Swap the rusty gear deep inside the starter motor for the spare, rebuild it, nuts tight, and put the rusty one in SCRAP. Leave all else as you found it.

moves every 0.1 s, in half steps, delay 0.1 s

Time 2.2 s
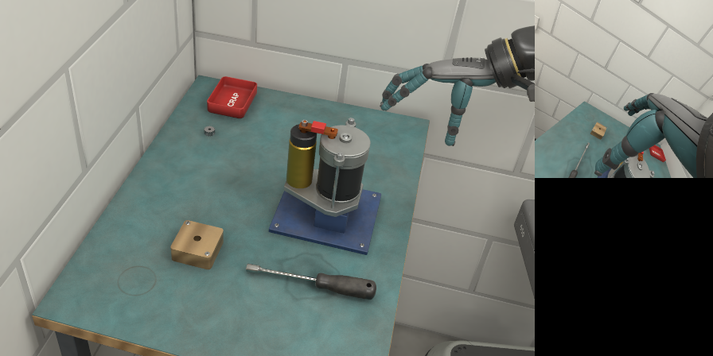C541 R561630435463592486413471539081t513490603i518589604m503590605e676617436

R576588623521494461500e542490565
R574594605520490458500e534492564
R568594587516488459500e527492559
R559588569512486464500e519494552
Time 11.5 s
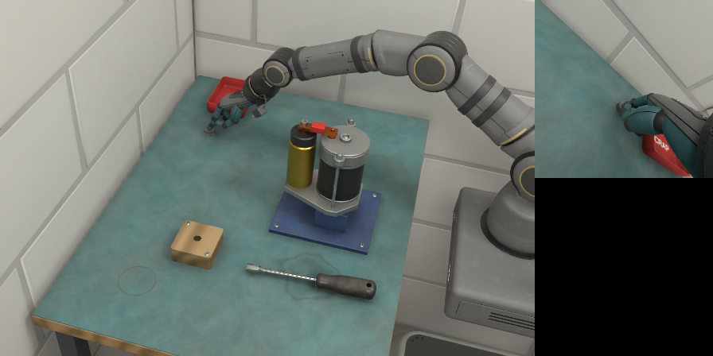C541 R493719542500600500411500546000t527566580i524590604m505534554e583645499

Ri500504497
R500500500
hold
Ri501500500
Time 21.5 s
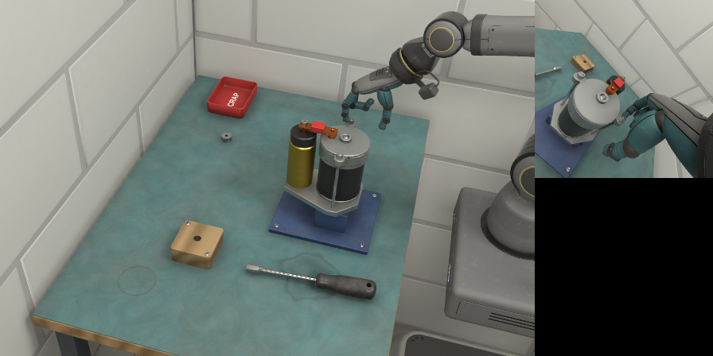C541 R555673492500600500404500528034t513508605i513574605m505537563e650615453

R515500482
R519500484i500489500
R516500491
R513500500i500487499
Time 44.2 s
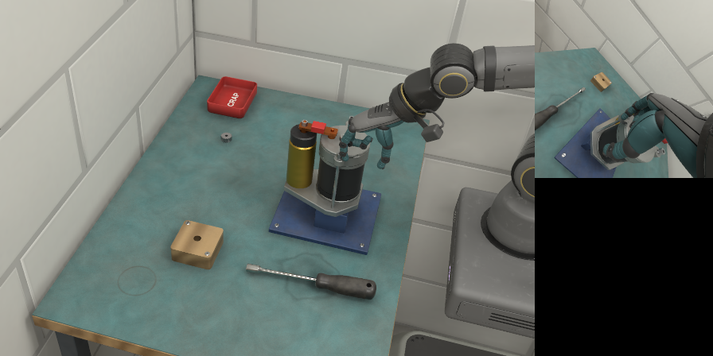C541 R550673464499600500404499528031t513508605i513568606m505537563e653618448

R484500526i500504500
R482500525i499507500
R478500524i498511500
R481500516i498515500
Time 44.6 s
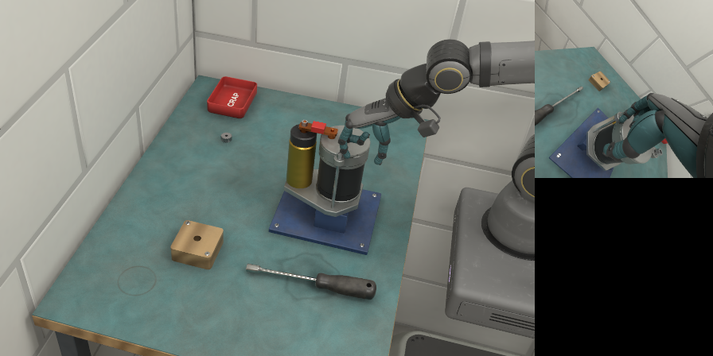C541 R549673467500600500404500528027t513508605i514560605m505537563e652617449

R483500506i498519500
R490502492i499520499
R499502485i500506499
R505500487i501497500e505504487
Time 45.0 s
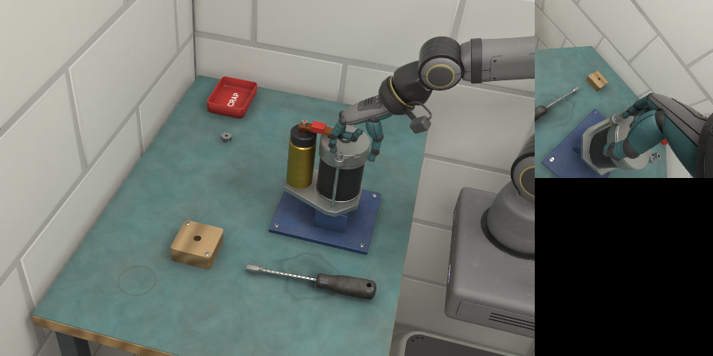C541 R547673469500600500404500528035t513508605i512576605m505537563e649616450

Ri501493501
hold
hold
Ri500495500
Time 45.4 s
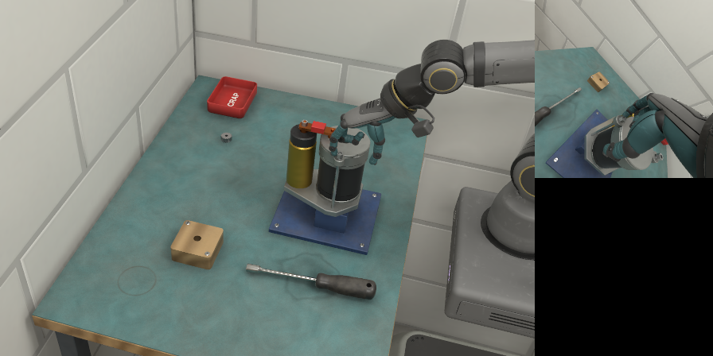C541 R547673467499600500404499528035t513508605i513574605m505537563e650616449

Ri500494500
hold
R507500494i501493500
R511500487
R517500483i501492500
R519500484i500490500
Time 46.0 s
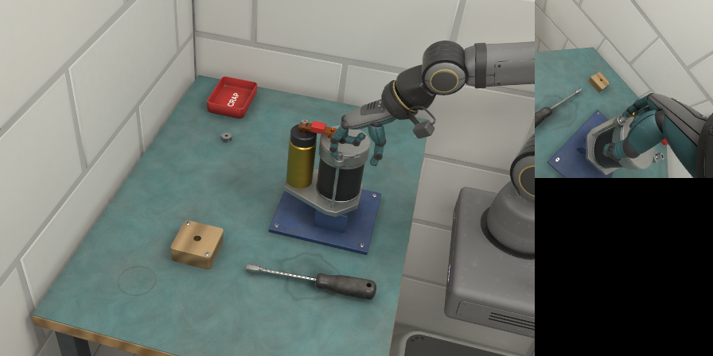C541 R548673466499600500404499528035t513508605i513576605m505537563e651617448

R516498491i500489500
R512498502i499491500
R502498511i500501500
R496500518i500504500
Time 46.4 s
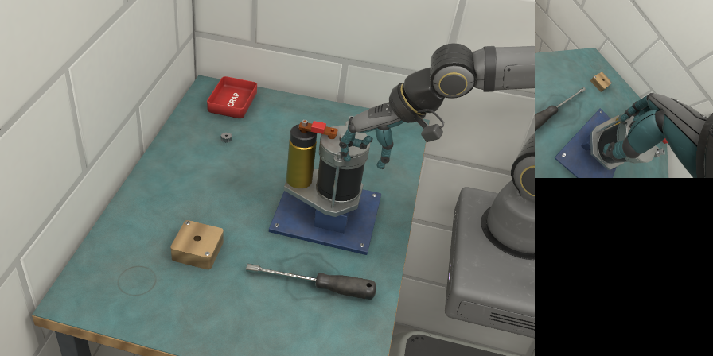C541 R550673464499600500404499528030t513508605i513565605m505537563e653618447

R489500524i500505500
R484500526
R480500525i499506500
R479500522i498510501
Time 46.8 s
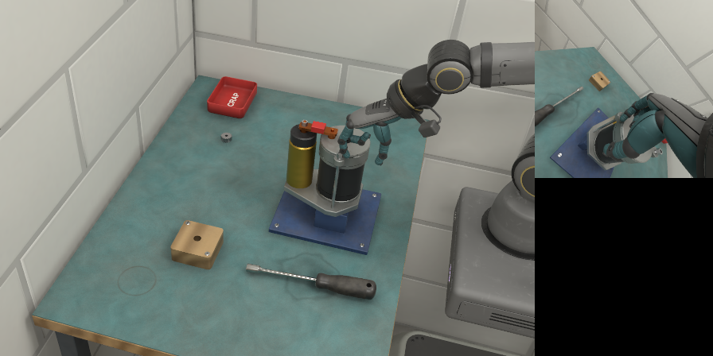C541 R550673467500600500404500528028t513508605i514562605m505537563e652617448

R481502516i498514501
R485502507i497519501
R489502496i497523500
R496502483i499522499
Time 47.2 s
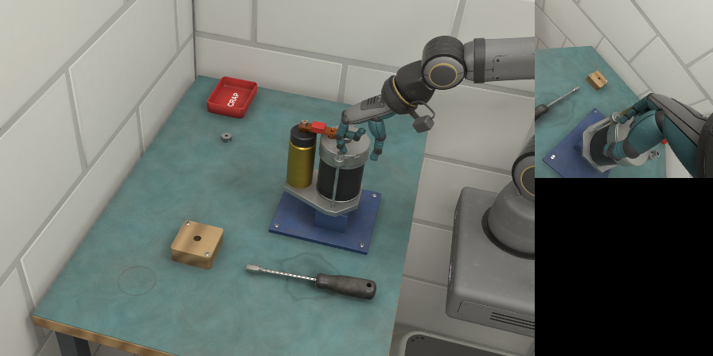C541 R548673469499600500404499528031t513508605i512567606m505537563e650616449

R508500479i501505499
R514498480i502494500
R516500480i501491501
R515500484
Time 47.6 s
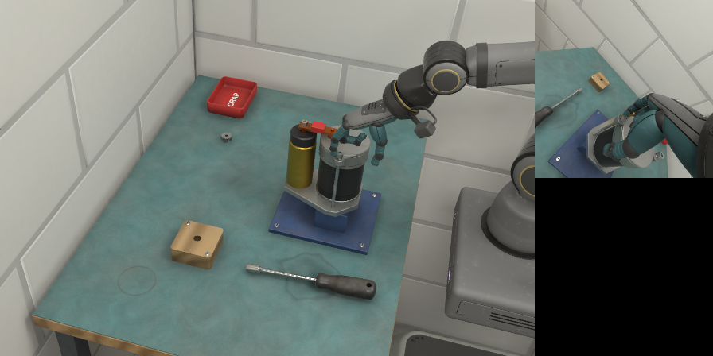C541 R548673466499600500404499528036t513508605i512578605m505537563e651617448

R514500490i500491501
R511498500i500489501
R504498512i500490500
R497498520
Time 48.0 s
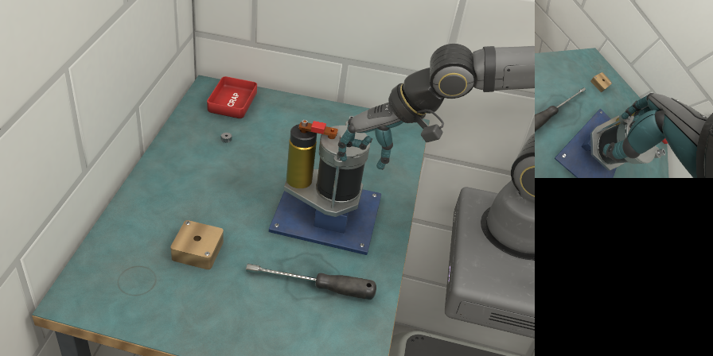C541 R550673464499600500404499528032t513508605i513570606m505537563e653618447

R489500524i500501500
R484500526i500504500
R482500525i499507500
R479502522i499510500
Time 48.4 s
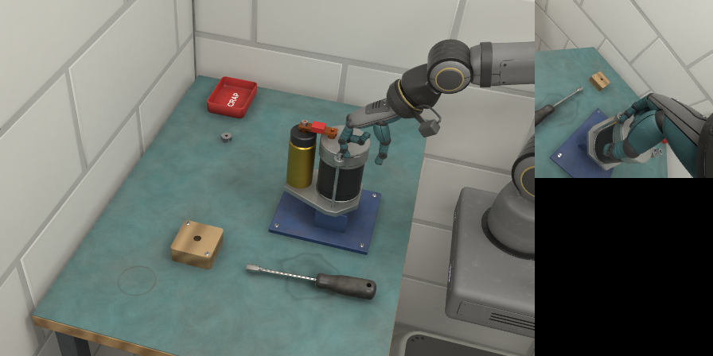C541 R549673467500600500404500528028t513508605i514561605m505537563e652617448

R481502516i498514500
R483502506i498518500
R489502494i498521500
R500500483i500514499
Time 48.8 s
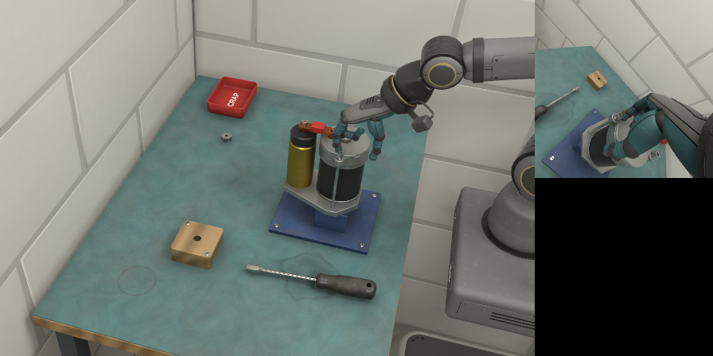C541 R547673469500600500404500528033t513508605i512571605m505537563e650616449

R510498480i501499501
R515498478i501494501
R514500480i501492501
R515500484i500493500
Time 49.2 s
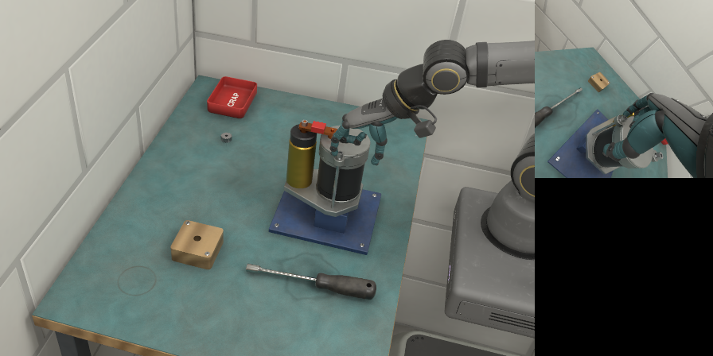C541 R548673466499600500404499528036t513508605i512578605m505537563e651617448

R514500490i500490501
R511500500i500489500
R504500512i500491500
R497500520i500497500
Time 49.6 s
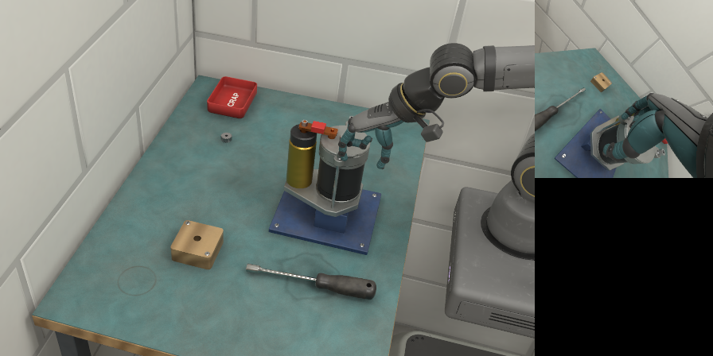C541 R550673464499600500404499528032t513508605i513568605m505537563e653618447

R489500524i500502500
R484500526i500504500
R482500525i499507500
R478500524i498510500
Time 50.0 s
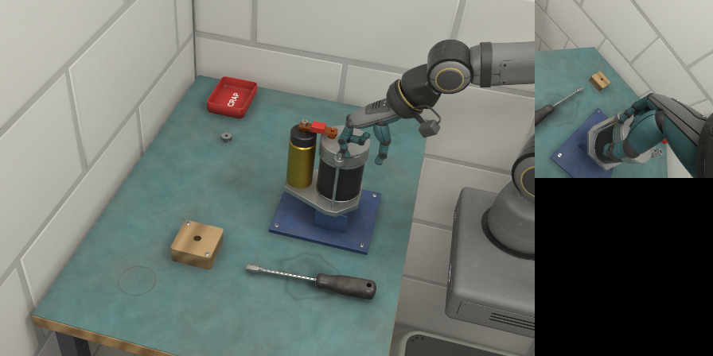C541 R549673467500600500404500528028t513508605i514561605m505537563e652617448

R481500516i498515500
R483500504i498518500
R490502492i499519500
R502500484i500506500
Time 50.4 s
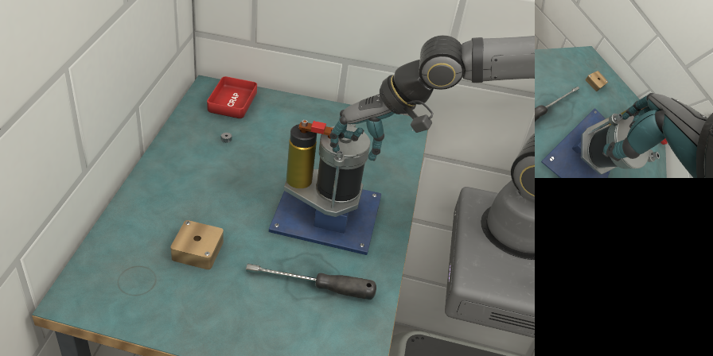C541 R547673469500600500404500528034t513508605i512573605m505537563e649616450

R510498480i501497501
R515498478i501494501
R516500480i501494500
R516500485i501493500
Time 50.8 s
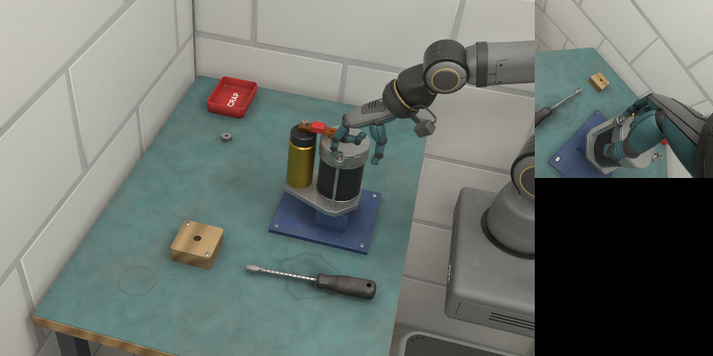C541 R548672466499600500404499528036t513508605i512577605m505537563e651616449

R514500490i501490500
R511500500i500489500
R502500511i499493500
R495500519i499500500
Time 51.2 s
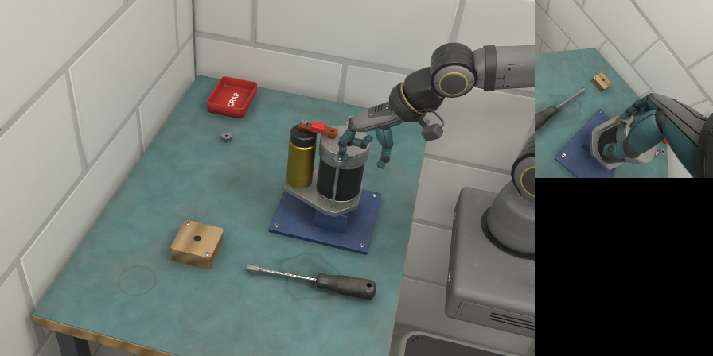C541 R550673464499600500404499528032t513508605i514568605m505537563e653618448

R489500524i499503501
R484500526
R481500527i499507500
R478500524i499510500
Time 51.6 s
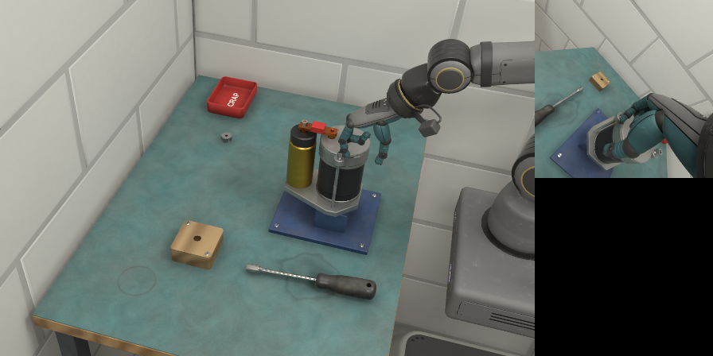C541 R549672467500600500404500528028t513508605i514561605m505537563e652617449

R481500516i498515500
R483500506i498519500
R490502492i499520500
R502502484i500508499
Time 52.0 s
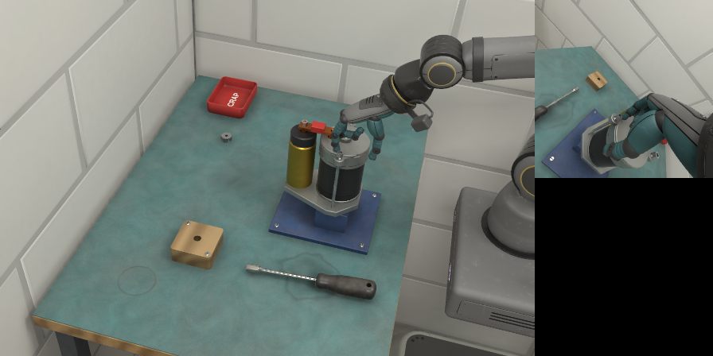C541 R547672469500600500404500528034t513508605i512573605m505537563e650616450

R510500480i501497500
R514500480i501493501
R514500480
R516500485i500493501
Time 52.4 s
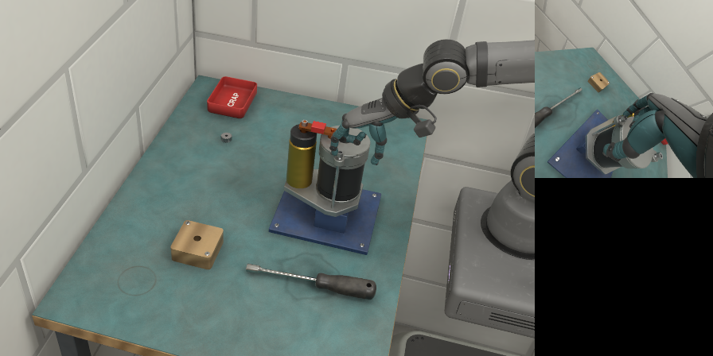C541 R548673466499600500404499528036t513508605i512577605m505537563e651616449

R514500490i501490501
R511498500i500490500
R502500511
R496500518i499500500
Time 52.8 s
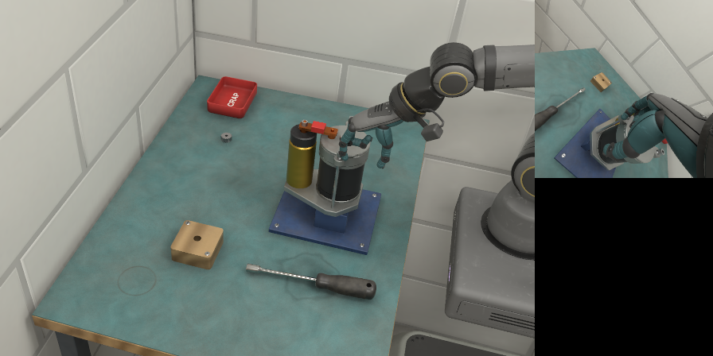C541 R550672464499600500404499528032t513508605i513568606m505537563e653618448

R489500524i500503500
R484500526i500503500
R481500527i500506500
R479502522i499510500
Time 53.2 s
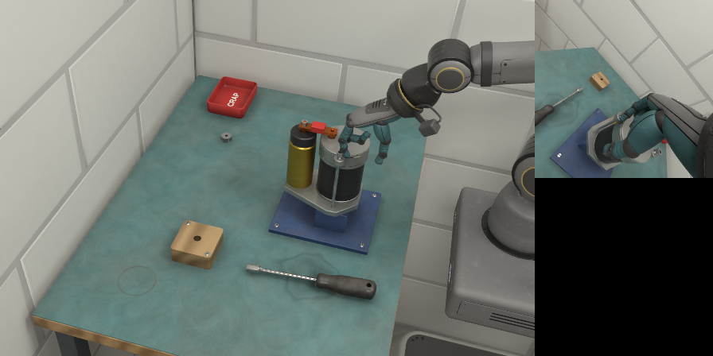C541 R549672467500600500404500528028t513508605i514562605m505537563e652617449

R480502514i498514500
R484502503i498517500
R493502491i500513499
R502498488i501501500
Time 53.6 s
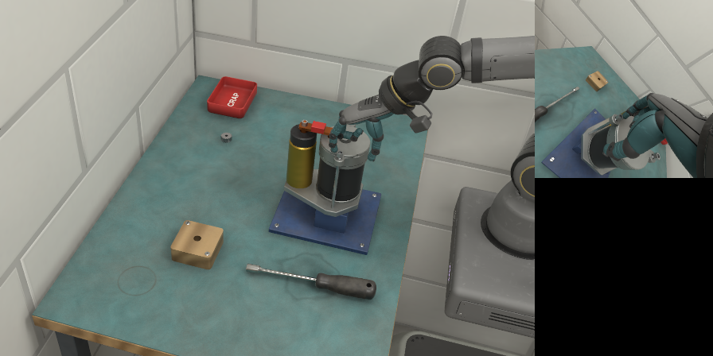C541 R547673469500600500404500528034t513508605i512574605m505537563e649616450

R504498489i501496501
Ri500494501
R501500498
Ri500496500
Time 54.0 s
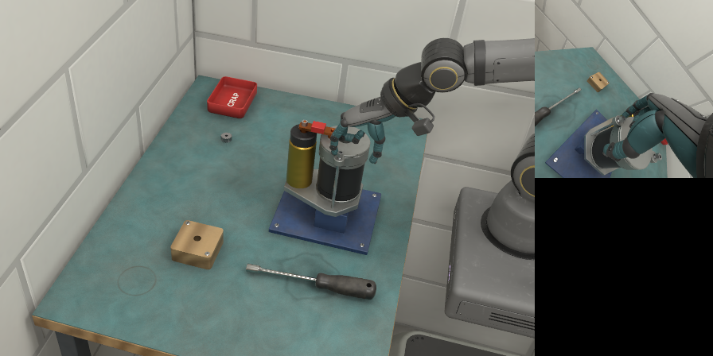C541 R547672467499600500404499528034t513508605i512574605m505537563e650616449

hold
Ri501495500
R500500500i501495500
R505500493i501494500
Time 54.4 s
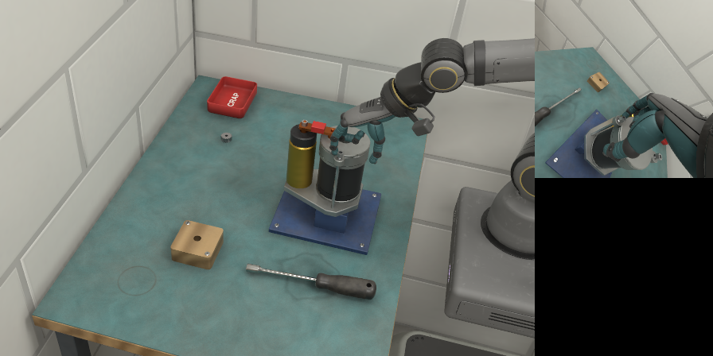C541 R547672467499600500404499528034t513508605i513573605m505537563e650616449

R511500487
R517500483i500493500
R518500486
R515500493i499491500
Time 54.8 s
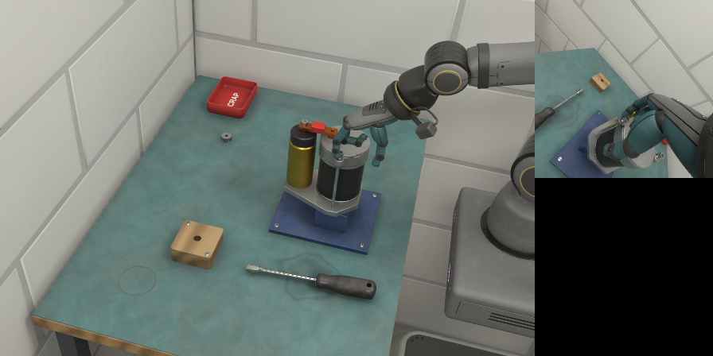C541 R549673465500600500404500528033t513508605i514572605m505537563e652617449

R508498501
R501500509i500502500
R496500518i500504500
R489500524i500505500
